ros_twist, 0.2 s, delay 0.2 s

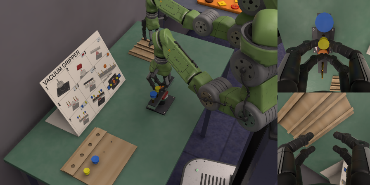R 526 -409 130, 0 0 -100, -61 79 0, 43, tips 18 -30 146, 18 29 146, -18 30 146, -18 -29 146. L 402 -60 144, 1 1 -100, 98 -22 1, 15, tips 19 15 145, 18 -16 146, -18 -4 145, -18 5 145. Base. Camera 227 949 1130, 18 -68 -71, -97 -26 0

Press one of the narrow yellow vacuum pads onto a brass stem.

right_twist: {linear: {x: 0.002, y: 0.000, z: -0.001}, angular: {x: 0.00, y: 0.00, z: 0.00}}
right_gripper: {position: 0.043}
right_thumb: {thumb_x: 0.000, thumb_y: 0.000, thumb_z: 0.000}
right_index: {index_x: 0.000, index_y: 0.000, index_z: 0.000}
right_middle: {middle_x: 0.000, middle_y: 0.000, middle_z: 0.000}
right_ring: {ring_x: 0.000, ring_y: 0.000, ring_z: 0.000}
left_twist: {linear: {x: 0.001, y: 0.001, z: 0.017}, angular: {x: 0.00, y: 0.00, z: 0.00}}
left_gripper: {position: 0.000}
left_thumb: {thumb_x: 0.000, thumb_y: 0.000, thumb_z: 0.000}
left_index: {index_x: 0.000, index_y: 0.000, index_z: 0.000}
left_middle: {middle_x: 0.000, middle_y: 0.000, middle_z: 0.000}
left_ring: {ring_x: 0.000, ring_y: 0.000, ring_z: 0.000}
cmd_vel: {linear: {x: 0.000, y: 0.000}, angular: {z: 0.00}}
